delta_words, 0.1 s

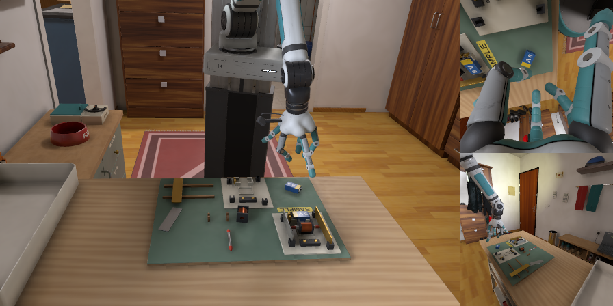R 216 489 950, 13 98 13, 84 -18 51, 33, tips 0 -26 145, 108 -35 133, 14 19 145, -14 19 145, -108 -35 133. Base. Camera 618, 2 46 89, 100 -4 0

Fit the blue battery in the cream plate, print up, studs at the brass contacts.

R right 3 down 21 away 1 tipnear 4 ccw 12 tipleft 3 open 5t500499501i504499495m502503501r498503501l495498495 B500500500
